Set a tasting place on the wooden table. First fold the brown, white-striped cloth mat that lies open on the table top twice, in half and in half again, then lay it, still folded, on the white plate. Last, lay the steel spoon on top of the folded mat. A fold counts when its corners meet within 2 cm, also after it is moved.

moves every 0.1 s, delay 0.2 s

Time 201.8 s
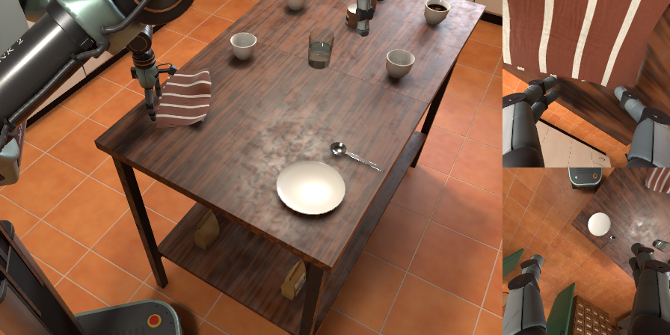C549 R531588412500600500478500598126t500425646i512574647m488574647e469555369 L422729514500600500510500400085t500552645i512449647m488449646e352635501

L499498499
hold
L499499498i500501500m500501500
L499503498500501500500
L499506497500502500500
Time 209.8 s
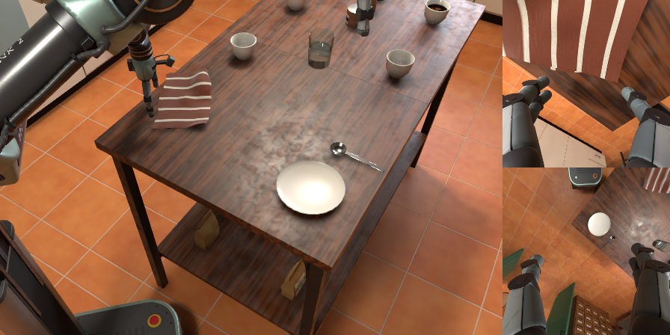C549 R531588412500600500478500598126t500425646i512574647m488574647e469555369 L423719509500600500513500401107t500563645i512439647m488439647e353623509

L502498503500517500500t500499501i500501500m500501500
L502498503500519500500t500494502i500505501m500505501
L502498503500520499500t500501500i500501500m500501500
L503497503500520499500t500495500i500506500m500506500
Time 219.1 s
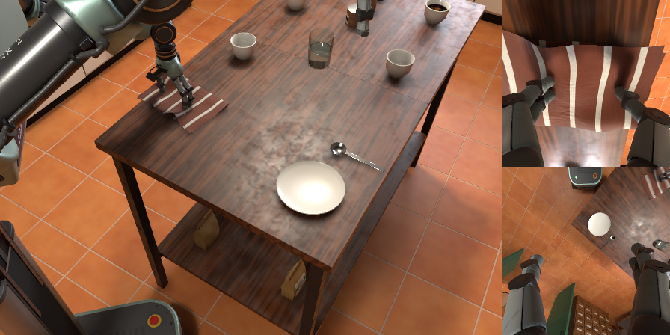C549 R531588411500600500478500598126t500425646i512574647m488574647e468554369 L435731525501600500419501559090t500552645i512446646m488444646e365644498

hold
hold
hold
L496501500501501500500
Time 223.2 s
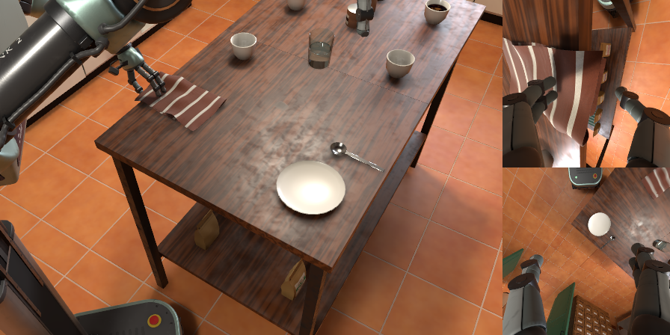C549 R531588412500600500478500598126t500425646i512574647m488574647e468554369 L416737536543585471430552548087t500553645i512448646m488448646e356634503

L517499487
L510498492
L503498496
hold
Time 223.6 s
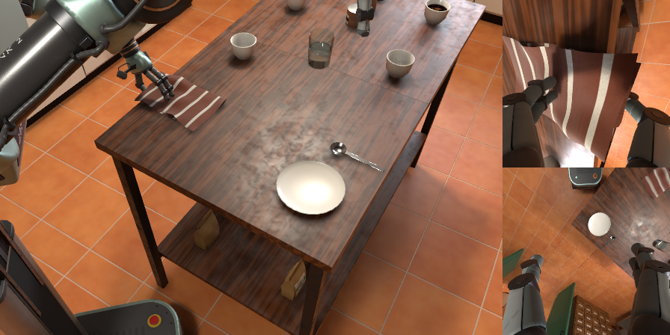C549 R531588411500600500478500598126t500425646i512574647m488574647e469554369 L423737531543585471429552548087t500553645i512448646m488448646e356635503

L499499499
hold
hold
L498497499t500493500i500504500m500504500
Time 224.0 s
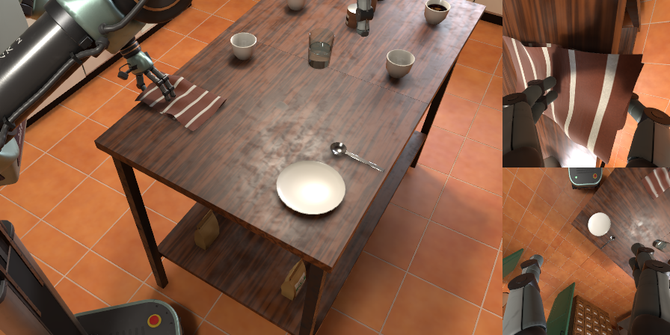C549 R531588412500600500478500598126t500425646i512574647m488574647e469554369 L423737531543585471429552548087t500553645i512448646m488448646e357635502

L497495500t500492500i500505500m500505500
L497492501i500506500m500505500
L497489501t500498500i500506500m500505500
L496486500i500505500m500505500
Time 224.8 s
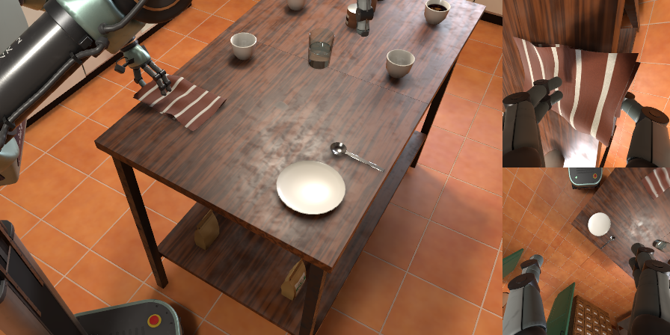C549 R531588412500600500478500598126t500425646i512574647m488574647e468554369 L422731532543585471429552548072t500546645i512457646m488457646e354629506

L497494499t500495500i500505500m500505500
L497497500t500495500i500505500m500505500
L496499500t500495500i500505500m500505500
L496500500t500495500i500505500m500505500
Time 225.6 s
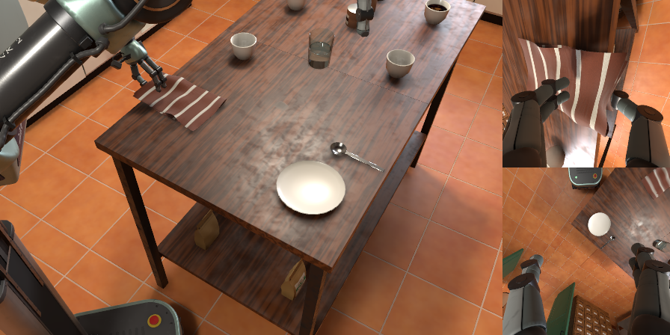C549 R531588412500600500478500598126t500425646i512574647m488574647e469554369 L420729533543585471429552548051t500536645i512468646m488468647e353624508

L497501501t500495500i500505500m500505500
L497500501t500495500i500505500m500505500
L497500500t500495500i500505500m500505500
L497500500t500495500i500505500m500505500
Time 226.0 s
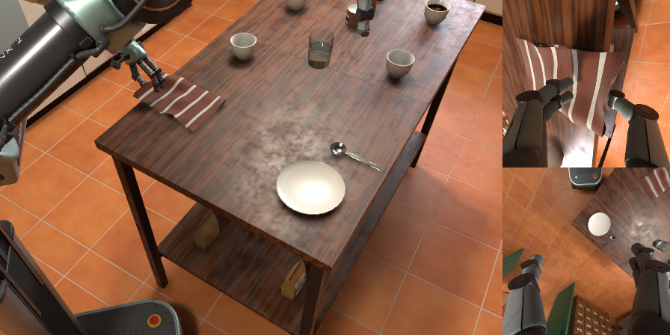C549 R531588412500600500478500598126t500425646i512574647m488574647e469554369 L419729533543585471430552548039t500530645i512474646m488473647e353625508

L497500500t500495500i500505500m500505500
L497500500t500495500i500505500m500505500
L496500500t500495500i500505500m500505500
L496501500t500495500i500505500m500505500
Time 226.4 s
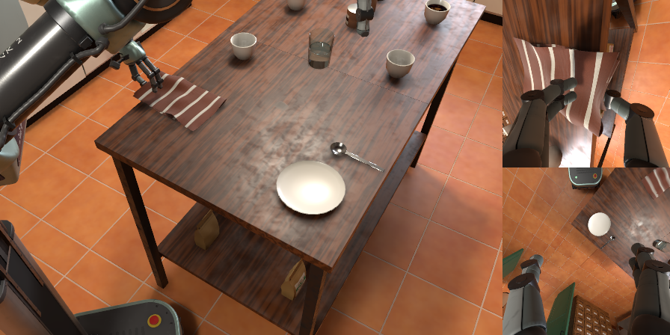C549 R531588412500600500478500598126t500425646i512574647m488574647e469554369 L418730534543585471430552548028t500524645i512479646m488479647e353626507

L497501500t500495500i500505500m500505500
L497500500t500495500i500505500m500505500
L497500501t500495500i500505500m500505500
L497500501t500495500i500505500m500505500
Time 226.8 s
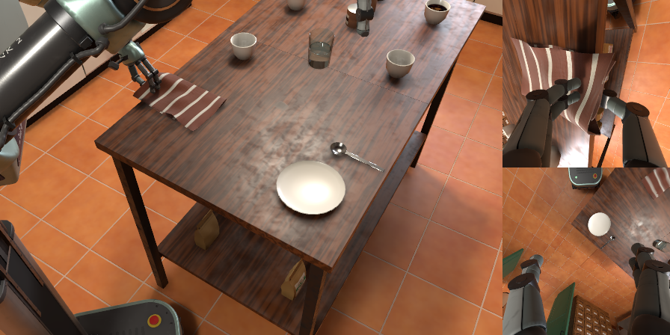C549 R531588412500600500478500598126t500425646i512574647m488574647e469554369 L417731535543585471430552548017t500518645i512485646m488484647e353627507

L497500500t500495500i500505500m500505500
L497500500t500495500i500505500m500505500
Lt500495500i500505500m500505500
L500496498502500503500t500495500i500505500m500505500
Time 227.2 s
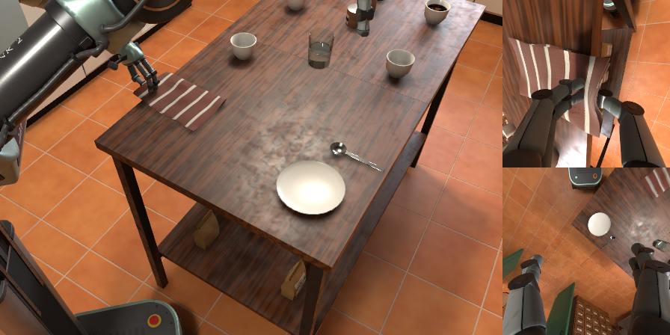C549 R531588412500600500478500598126t500425646i512574647m488574647e469554369 L416731535543585471430552548005t500513645i512490647m488490647e353628506

L502493497503500505500t500495500i500505500m500506500
L504490496505500507500t500494499i500506499m500506499
L505489495506499508500t500498499i500507499m500507499
L505488494506499508500t500491496i500508497m500507497
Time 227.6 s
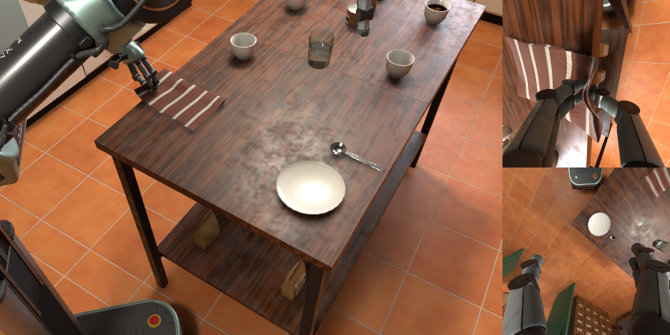C549 R531588412500600500478500598126t500425646i512574647m488574647e469554369 L416730535539588473427548549000t500510647i512493648m488493648e353626508

L505489494505500508500t500484493i500512495m500511495
L505488495506500509500t500479490i500515492m500514492
L505488495506499509500m500514493
L507486493506499510500i500514493
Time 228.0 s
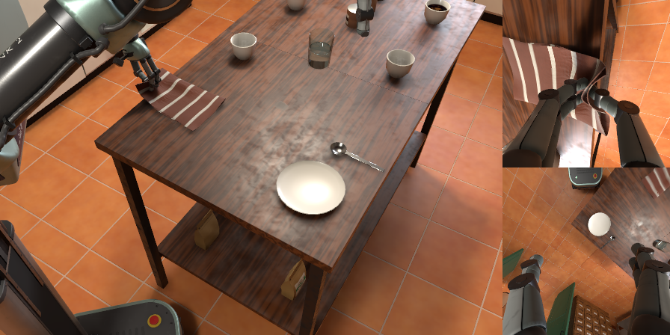C549 R531588412500600500478500598126t500425646i512574647m488574647e469554369 L419726533528594481422534552000t500510647i512495648m488495647e353617512

L510484491506500510500
L516478487508500512500
L521473484509500513500
L526473482510500514500
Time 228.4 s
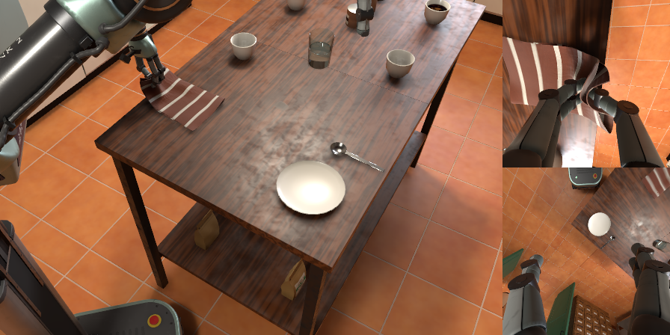C549 R531588412500600500478500598126t500425646i512574647m488574647e468554369 L422721531514598490418518555000t500509646i512496647m488495647e356612515

L529477480509500514500
L531484478509499513500
L531491478508499512500
L530496478507500511500
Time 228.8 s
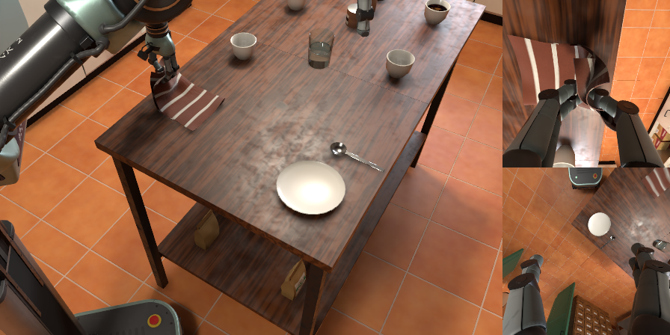C549 R531588412500600500478500598126t500425646i512574647m488574647e468554369 L433711524495600503417494555000t500509646i512496647m488495647e360624511

L526500480506500509500
L519502484505500507500
L508502492
L501500497
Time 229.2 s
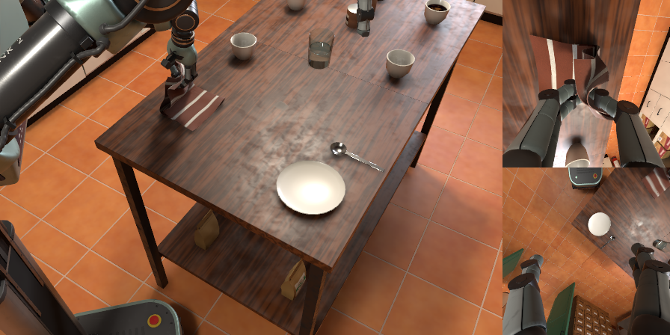C549 R532588411500600500478500598126t500425646i512574647m488574647e468554369 L446711515480597512419477553000t500509646i512496647m488495647e379653490

L497499500
hold
hold
hold
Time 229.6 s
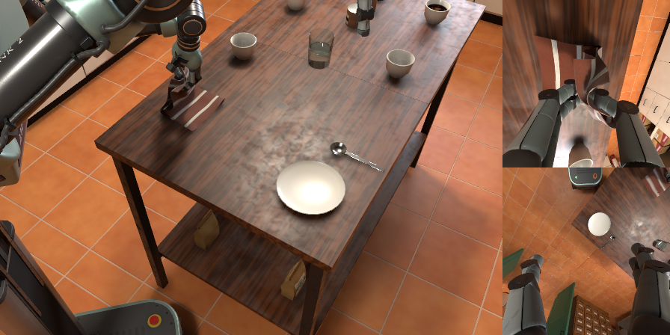C549 R531588412500600500478500598126t500425646i512574647m488574647e468554369 L446711515480597513419476553000t500509646i512496647m488495647e381654489

hold
hold
hold
hold
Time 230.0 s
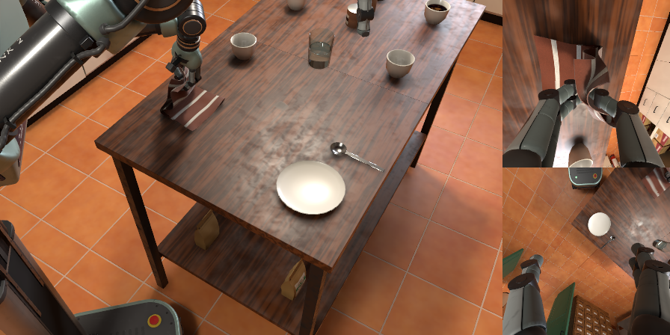C549 R531588411500600500478500598126t500425646i512574647m488574647e468554369 L447711515479597513419476553000t500509646i512496647m488495647e381654489

hold
L506506495503500503500
L514513490505499506500
L521519485505499508500
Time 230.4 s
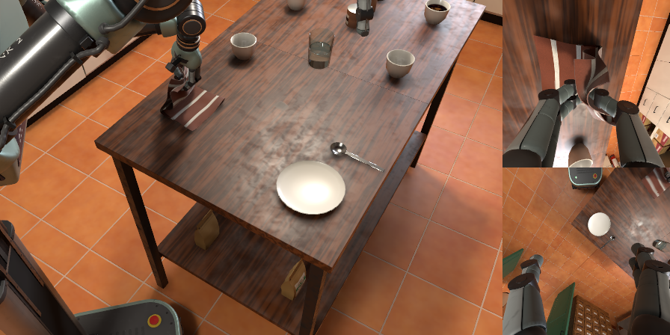C549 R531588412500600500478500598126t500425646i512574647m488574647e468554369 L447711515479597514419475553000t500509646i512496647m488495647e381654489

L522521485505499508500
L516520487504500506500
L510517491
L505515495501500501500
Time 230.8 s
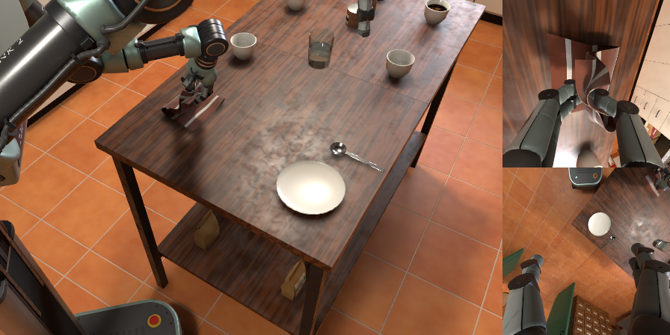C549 R532588411500600500478500598126t500425646i512574647m488574647e468554369 L455720510468593519422463550000t500509646i512496647m488495647e395660476

L503513496
L502508497
hold
hold
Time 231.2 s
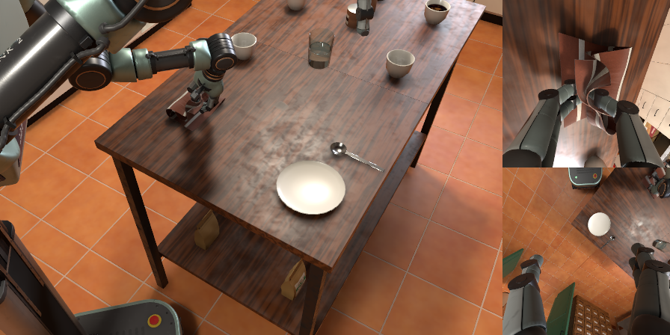C549 R531587412500600500478500598126t500425646i512574647m488574647e468554369 L457726508467592521423461550000t500509646i512496647m488495647e401661471

hold
hold
hold
L494501501
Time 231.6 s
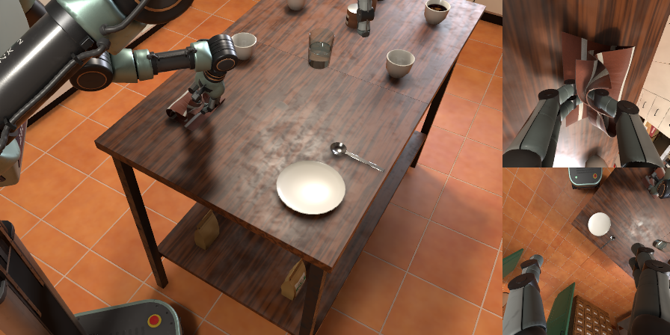C549 R531588411500600500478500598126t500425646i512574647m488574647e468554369 L458726508467592521423461550000t500509646i512496647m488495647e402661470

L491502503
L489502503
L489502503
L489502503
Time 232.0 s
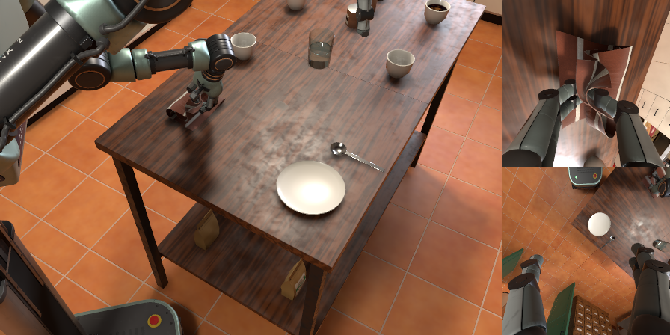C549 R531588412500600500478500598126t500425646i512574647m488574647e468554369 L456726510467592521423461550000t500509646i512496647m488496647e400661472

L490502503
hold
hold
hold
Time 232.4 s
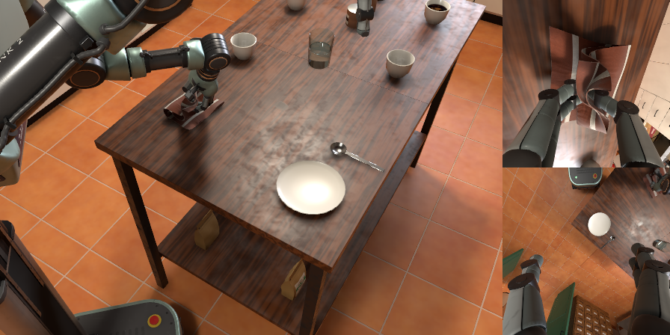C549 R531588412500600500478500598126t500425646i512574647m488574647e468554369 L453727511467592521423461550000t500509646i512496647m488495647e398661473

hold
L496491500500501499500
L494483501500502499500
L490480503499503498500
L488482504497504496500
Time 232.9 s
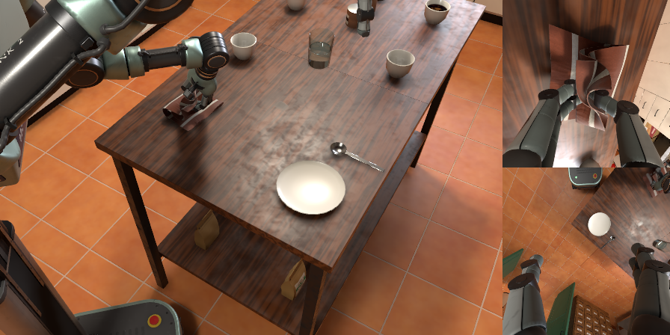C549 R531588412500600500478500598126t500425646i512574647m488574647e468554369 L452724511468592521423461551000t500509646i512496647m488495647e395661474

L485486506497504496500
L486491505498504497500
L493500501500502500500
L500507497502501503500
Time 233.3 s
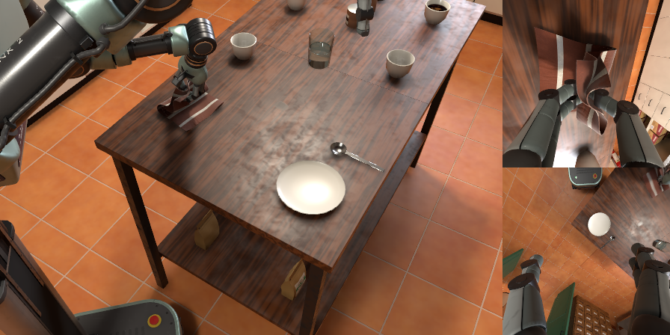C549 R531588412500600500478500598126t500425646i512574647m488574647e468554369 L447719514473594520424467556000t500509646i512496647m488495647e387660479

L504512494503500504500
L505512494503500504500
L504512495
L503511495
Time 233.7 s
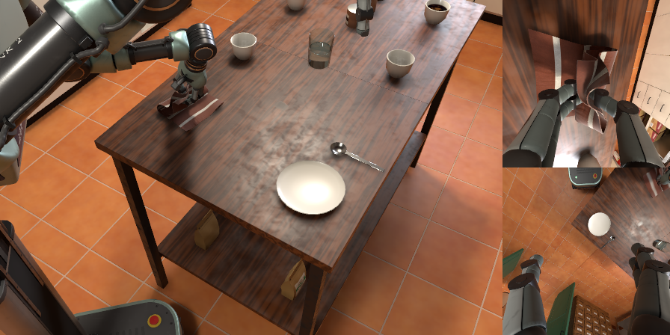C549 R531588412500600500478500598126t500425646i512574647m488574647e468554369 L447723513470593522426463556000t500509646i512496647m488495647e388661477

hold
hold
hold
L499500499
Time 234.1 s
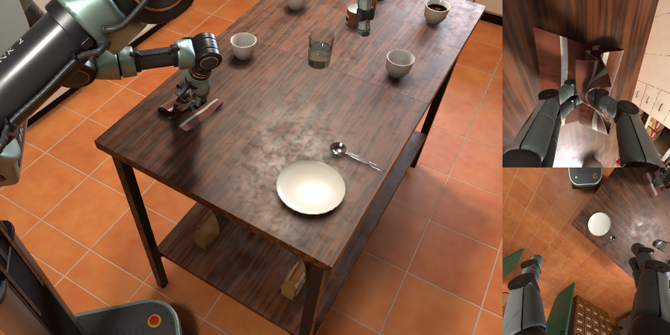C549 R531588412500600500478500598126t500425646i512574647m488574647e468554369 L449726512469592523427461556000t500509646i512496647m488495647e391662474

hold
hold
hold
hold
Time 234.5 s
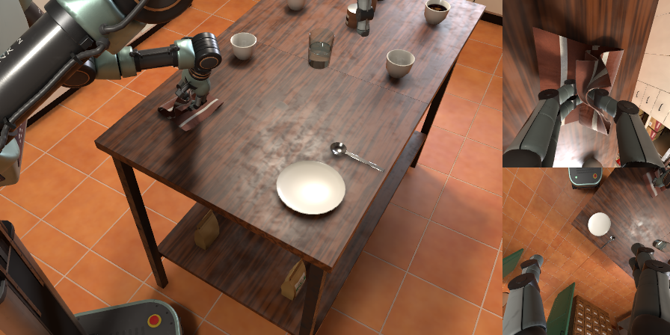C549 R531588412500600500478500598126t500425646i512574647m488574647e468554369 L449726512469592523427461556000t500509646i512496647m488495647e391662474

hold
L499500498502500502500
L500500497504500505500
L501500496505500506500
L502500496505500506500
L501500496505500506500
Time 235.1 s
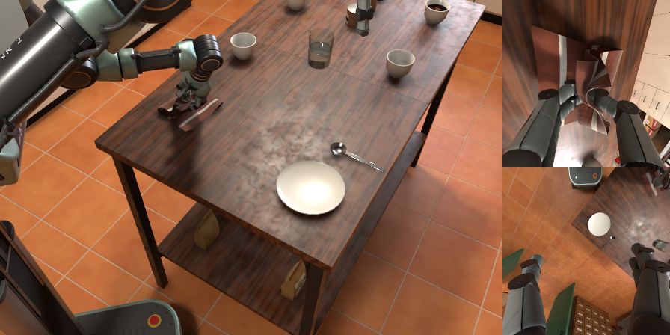C549 R531588412500600500478500598126t500425646i512574647m488574647e468554369 L449727512466590526428457555000t500509646i512496647m488496647e393662472

L501500497505500507500
L501500497505500507500
L501500497505500506500
L501500497505500506500
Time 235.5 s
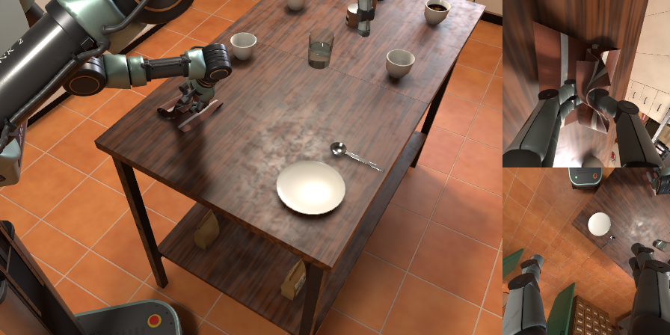C549 R531588411500600500478500598126t500425646i512574647m488574647e468554369 L449727511458585532432447551000t500509646i512496647m488496647e399663468

L501499497504500505500
L500499497503500503500
L499499499
hold
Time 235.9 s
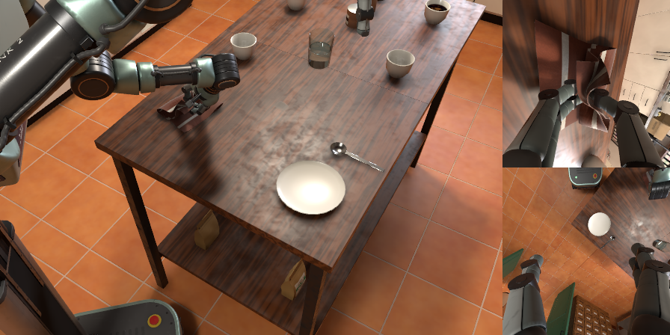C549 R531588412500600500478500598126t500425646i512574647m488574647e468554369 L450727510451579537437438547000t500509646i512496647m488496647e405662464

hold
hold
L499498499t500482491i500513494m500513494
Lt500494495i500501497m500501497
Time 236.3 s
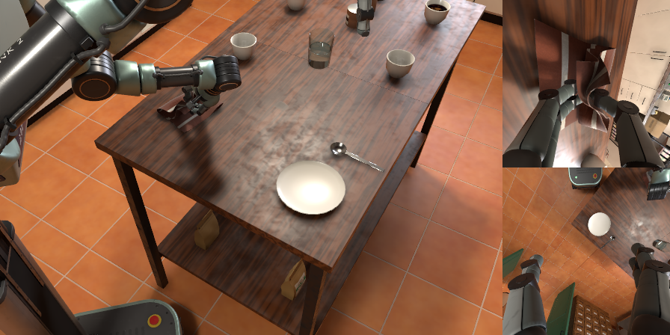C549 R531588412500600500478500598126t500425646i512574647m488574647e468554369 L450727510450578538438437547000t500509646i512496647m488496647e405662464

L498497499t500517500i500478501m500481501
L498496499499500499500t500532500i500463500m500466501
L500496499498500498500i500465500m500468501
L501496498498500497500t500523499i500476499m500477499
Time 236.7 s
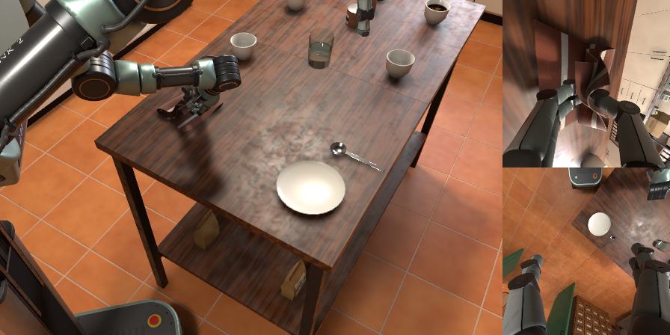C549 R531588412500600500478500598126t500425646i512574647m488574647e468554369 L450727510450578538438437547000t500510645i512493646m488493646e405662464

L502496497497500496500m500487499
L503496496497500496500i500493499m500493499
L505496494497500495500i500494500
L507496493496500495500i500498500
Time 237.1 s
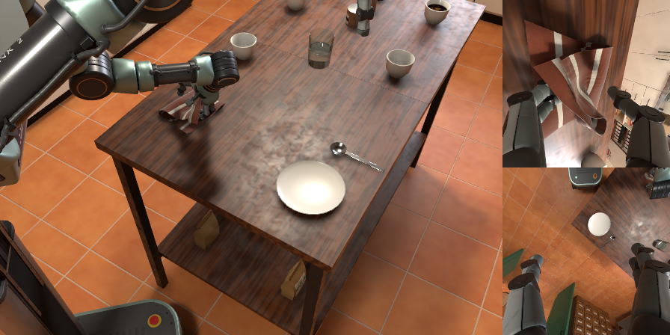C549 R531588412500600500478500598126t500425646i512574647m488574647e468554369 L451725510454582535435442549066t500543646i512459647m488460647e403663465

L509496492495500494500
L510495491495500493500i500501500
L511494490495500493500
L511494490495499493500
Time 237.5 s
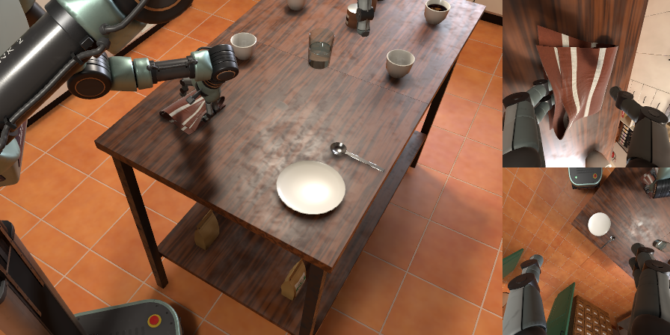C549 R531588412500600500478500598126t500425646i512574647m488574647e468554369 L454724507459586531432449552070t500544645i512456647m488457647e402663466

L508493492496496493500
L505492495497493494500
L503491497497490495500
L503490497497489495500
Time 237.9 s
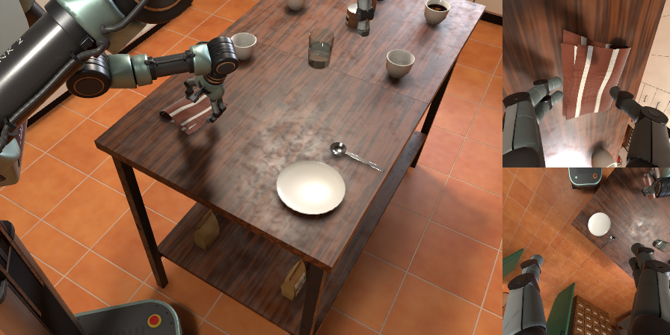C549 R531588412500600500478500598126t500425646i512574647m488574647e468554369 L459723504468592524426460554070t500544645i512456647m488457647e401663467

L503490497497489494500
L503490497497490494500
L503491497497489495500
L501491498498488495500
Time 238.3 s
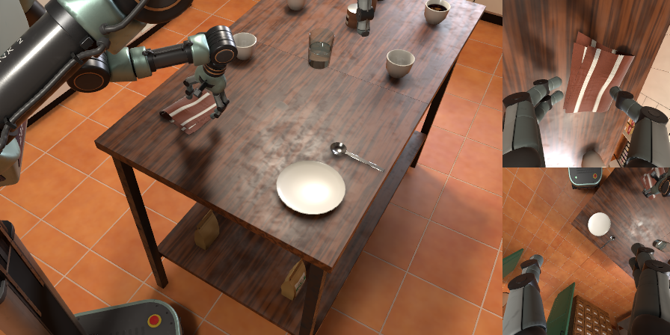C549 R531588412500600500478500598126t500425646i512574647m488574647e468554369 L461719502472595515416468543070t500544645i512456647m488457647e400662471

L500493499499487495500
L497494501500486496500
L496495501500485497500
L495495502501484497500
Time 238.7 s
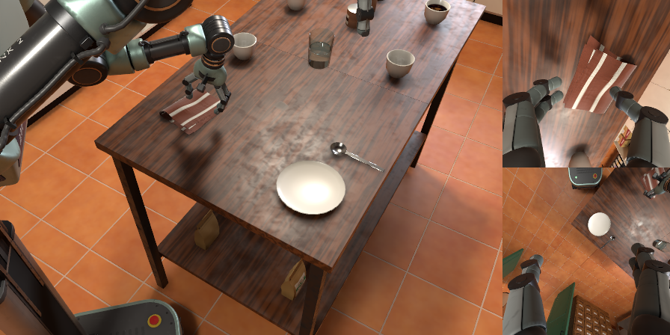C549 R531588412500600500478500598126t500425646i512574647m488574647e468554369 L462716502477597508407476529070t500544645i512456647m488457647e398660474

L496496502501485497500
L496496502501485497500
L495495502501485497500
L495495501501485497500
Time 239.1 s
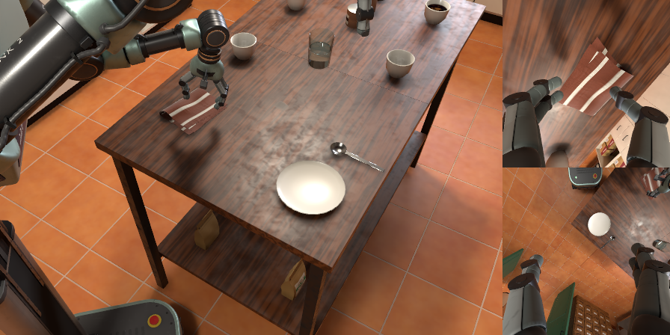C549 R531588412500600500478500598126t500425646i512574647m488574647e468554369 L460715503480598505402480508070t500544645i512456647m488457647e395659478

L495496502501485497500
L496496502501485497500
L495496502501485497500
L496496501501485497500
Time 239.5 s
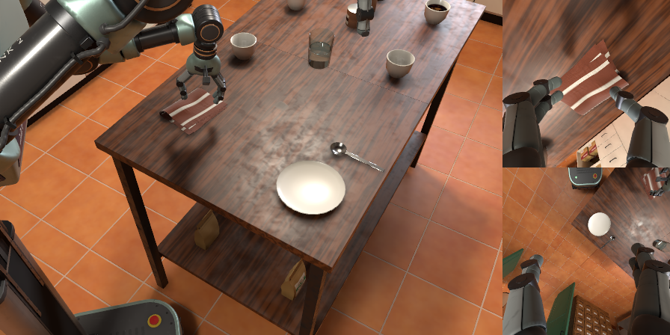C549 R531588412500600500478500598126t500425646i512574647m488574647e468554369 L459713504484599502402484486070t500544645i512456647m488457647e391658482

L496495502501485496500
L495495502501485497500
L495495502501485497500
L496496501501485497500
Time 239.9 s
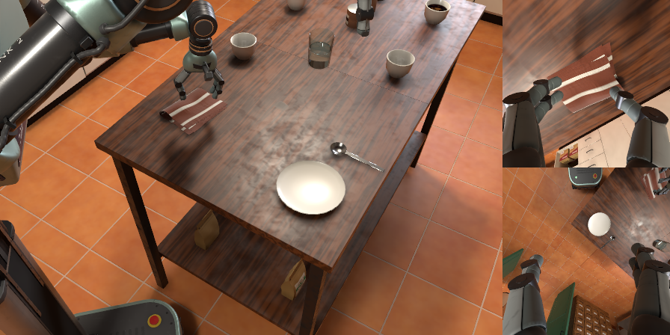C549 R531588412500600500478500598126t500425646i512574647m488574647e468554369 L457712506489599500408490463070t500544645i512456647m488457647e386656486

L495496502501485497500
L495496502501485497500
L495495502501485497500
L495495501501485497500
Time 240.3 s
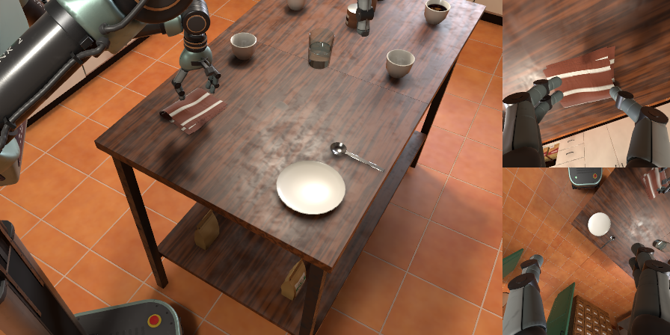C549 R531588412500600500478500598126t500425646i512574647m488574647e468554369 L456711506492600499416493446070t500544645i512456647m488457647e383654488

L496495502501485496500
L496497501500485497500
L496497501500488497500
L497497500501491498500
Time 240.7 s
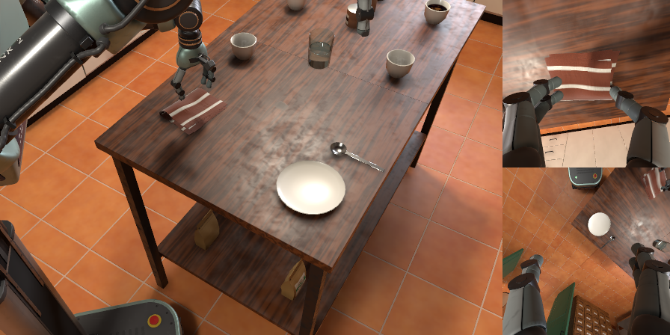C549 R531588412500600500478500598126t500425646i512574647m488574647e468554369 L455709508497600500430498428070t500544645i512456647m488457647e378651492

L498497500
hold
L499499499500500500500
hold
